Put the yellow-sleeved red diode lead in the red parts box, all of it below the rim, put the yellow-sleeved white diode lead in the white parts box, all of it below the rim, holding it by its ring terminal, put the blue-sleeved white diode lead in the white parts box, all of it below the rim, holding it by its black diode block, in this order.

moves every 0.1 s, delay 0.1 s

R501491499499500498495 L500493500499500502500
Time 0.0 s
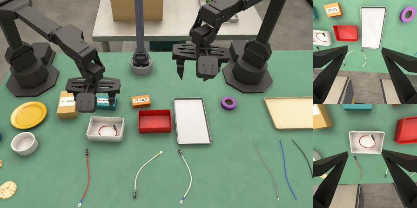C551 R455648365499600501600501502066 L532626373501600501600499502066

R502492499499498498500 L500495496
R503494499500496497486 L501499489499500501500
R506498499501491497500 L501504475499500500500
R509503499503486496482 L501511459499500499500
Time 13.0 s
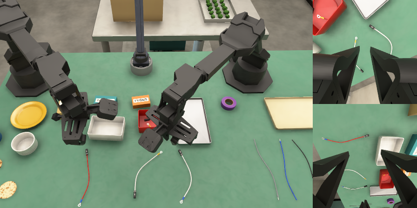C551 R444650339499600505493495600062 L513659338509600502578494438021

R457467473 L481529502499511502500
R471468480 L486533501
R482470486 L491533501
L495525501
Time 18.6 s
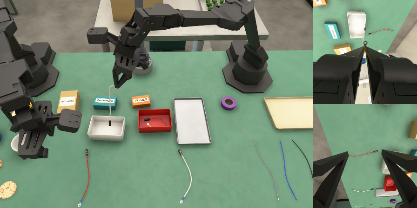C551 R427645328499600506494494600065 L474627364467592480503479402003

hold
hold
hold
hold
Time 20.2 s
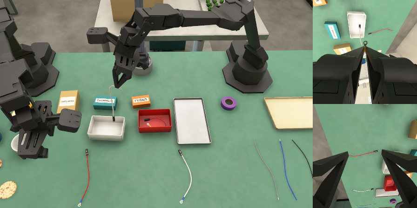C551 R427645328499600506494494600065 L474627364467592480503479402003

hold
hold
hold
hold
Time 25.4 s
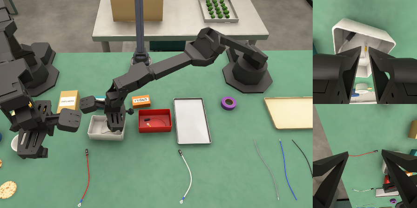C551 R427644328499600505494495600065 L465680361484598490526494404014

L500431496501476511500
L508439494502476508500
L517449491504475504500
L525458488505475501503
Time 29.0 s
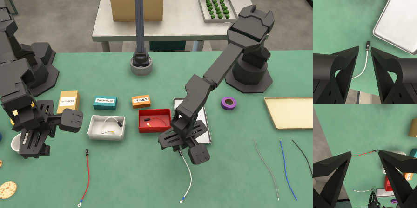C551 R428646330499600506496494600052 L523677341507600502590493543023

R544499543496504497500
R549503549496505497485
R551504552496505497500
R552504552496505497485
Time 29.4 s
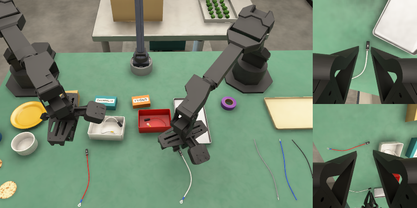C551 R441651342499600505502495600028 L523677341507600502590493543023

R551504552496505497500
R548506549497505497495
R540514540
R530524529498502497500
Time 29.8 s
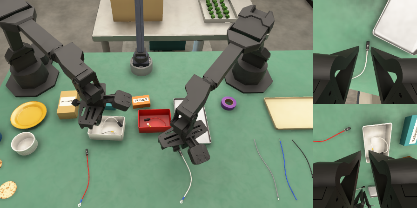C551 R456656357499600504508496600014 L523677341507600502590493543023

R518533517
R509537508
R504529503
R501518501
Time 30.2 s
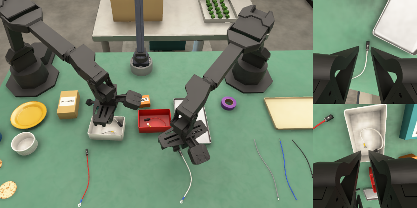C551 R462666362501600502509497600014 L523677341507600502590493543023

R501508501
hold
hold
hold
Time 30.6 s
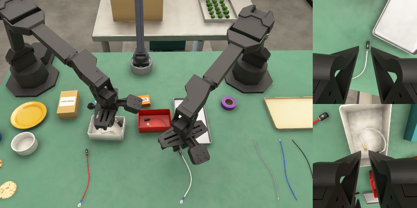C551 R462670362501600502509498600014 L523677341507600502590493543023

R501500501500497499500
R501503500500494499500
R502507500500488499500
R502511499500483499500
R502515498500483499500
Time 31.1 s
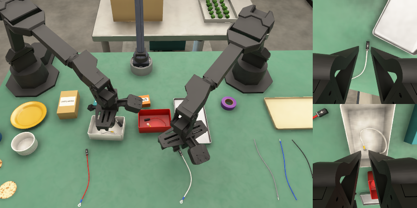C551 R462671362501600503502497600014 L523677341507600503590493543023

R502519498500485499500
R501522498
R501523498
R500518498
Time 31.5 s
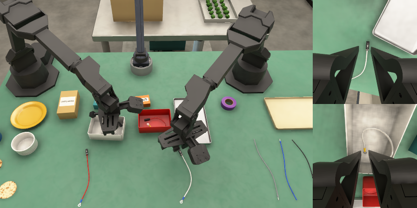C551 R462677362501600503486497599014 L523677341507600503590493543023

R500512498
hold
hold
hold
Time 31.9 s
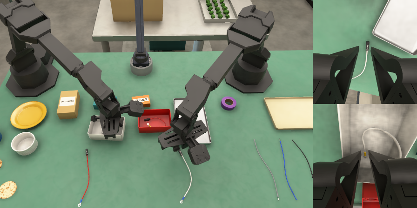C551 R463682362501600503486497599014 L524677341507600503590493543023

R499499499499499500486
hold
hold
R500499500500500499500
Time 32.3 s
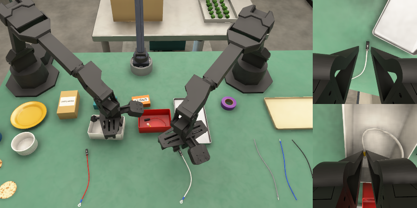C551 R462682362501600503485498599004 L524677341507600503590493543023

hold
hold
hold
R499495500500503500500
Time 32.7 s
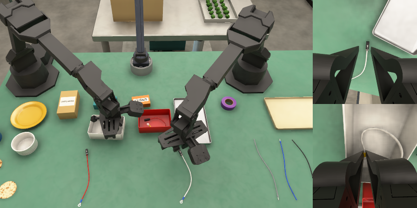C551 R462682362501600503485498599003 L524677341507600503590493543023

R497491500500507500500
R492485500500513500500
R486481499500517500500
R481479498500519499500
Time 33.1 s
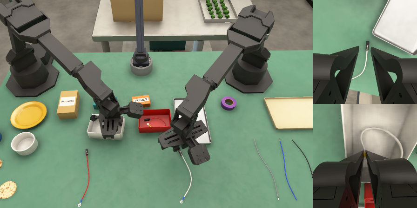C551 R461682362500600504493496600003 L524677341507600503590493543023

R480478496499517498500
R486479496498513497500
R492480496
hold
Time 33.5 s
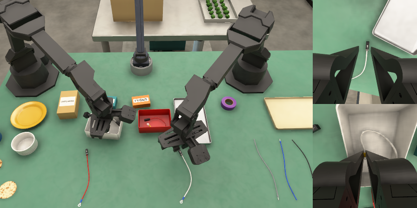C551 R455681362498600505510495599003 L524677341507600503590493543023

hold
hold
hold
hold
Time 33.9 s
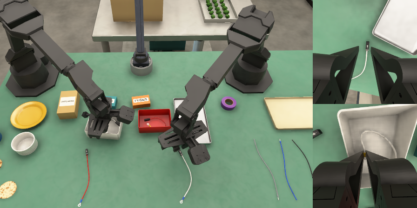C551 R454681362498600505511495599003 L524677341507600503590493543023

hold
hold
R503491498498500498500
hold
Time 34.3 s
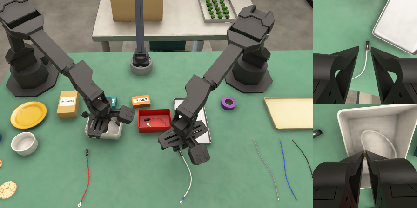C551 R454681362498600505511495599003 L524677341507600503590493543023

hold
hold
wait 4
R503491498498500498510
hold
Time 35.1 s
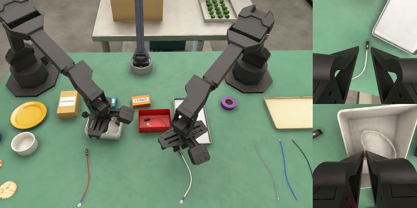C551 R454681362498600505511495599003 L524677341507600503590493543023

hold
hold
hold
hold
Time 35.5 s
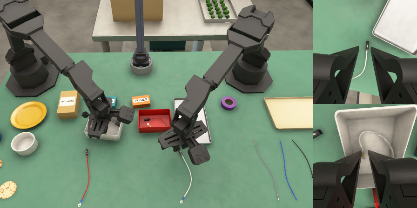C551 R454681362498600505511495599013 L524677341507600503590493543023

R503480498497501497500 L502502497
R504468499 L505509496
R503451499 L507517496
R502435498497500496510 L507520496
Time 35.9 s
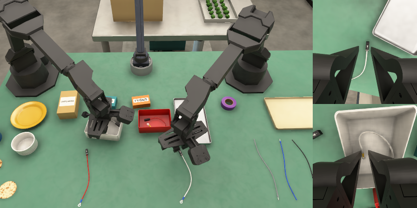C551 R454680362497600506512495599013 L524678341506600502590493543023

R496428488 L505517497
R486429478496500495522 L503511498
R475436465
R466442457496501495516 L502504498499500500483
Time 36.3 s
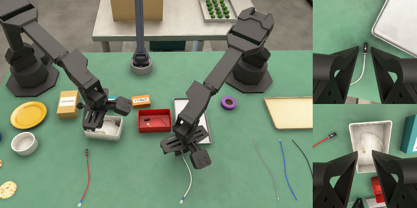C551 R452667361497600506512494599032 L525683340506600502590493543024

R461446452
R459448451496501496515 L500504498
R459449452
R460450454496501497509 L498504497499500501497
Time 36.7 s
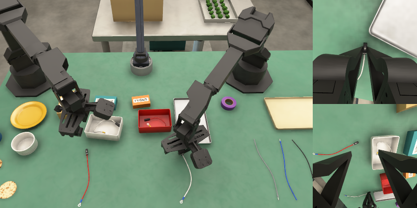C551 R441656349498600506512494599057 L526683340507600502590493543007

R465456461496501497500
R472464469
R482475478 L498504498499500501505
R490483486
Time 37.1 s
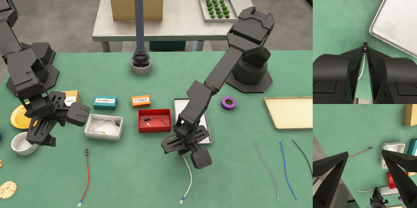C551 R430645337500600505512495599066 L526683340507600502590493543006

hold
hold
hold
R500493497
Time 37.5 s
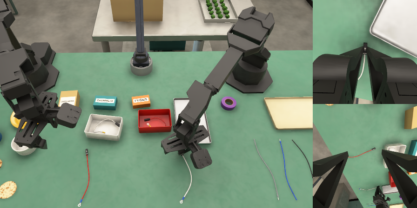C551 R427642334500600504512496599066 L526683340507600502590493543006

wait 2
L499497497499501501500
L498489494498502502500
L498473491497508504500
L498454486496513505500
L498435480494518507500
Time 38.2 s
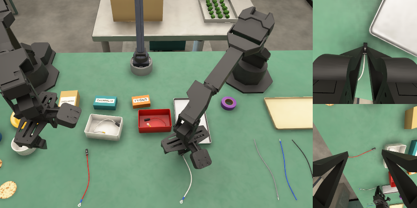C551 R427642334500600504512496599066 L526683340507600502591493541006

L496417474492522509500
L494409471490524511500
L492407470490524511500
L489407473489524510500
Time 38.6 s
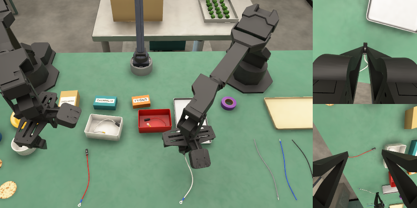C551 R427642334500600504512496599066 L526670335502600500598498519006

L486406478489524509500
L482407486488525509500
L479412494489525508500
L476425503489525507500
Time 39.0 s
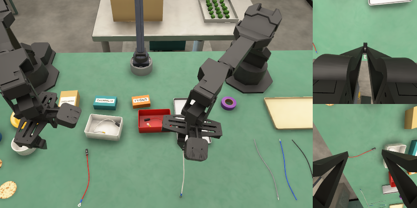C551 R427642334500600504512496599066 L522648328494600493599506492006

L472441512489525506500
L469461518490525505500
L467476521491525503500
L466480523491526503500
